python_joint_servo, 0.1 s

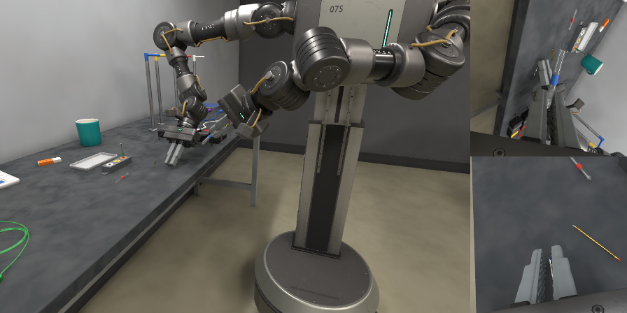R joints -4 87 -71 122 39 -34 -107, 341 -511 817, 72 -9 -69, -12 -99 0, 9. L joints 66 -20 -66 48 -62 6 -37, 449 -309 966, -29 -78 -56, 11 -60 79, 6. Torso joints 763. Camera 1012 -88 1128, -89 -27 -35, -30 95 2
right.servo_j([-0.068, 1.511, -1.244, 2.132, 0.674, -0.588, -1.872])
right.gripper.move(0.009)
left.servo_j([1.156, -0.352, -1.147, 0.841, -1.079, 0.111, -0.644])
left.gripper.move(0.006)
torso.move(0.763)

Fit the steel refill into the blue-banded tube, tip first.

right.servo_j([-0.067, 1.503, -1.244, 2.122, 0.671, -0.585, -1.871])
right.gripper.move(0.010)
left.servo_j([1.157, -0.353, -1.147, 0.839, -1.079, 0.112, -0.645])
left.gripper.move(0.000)
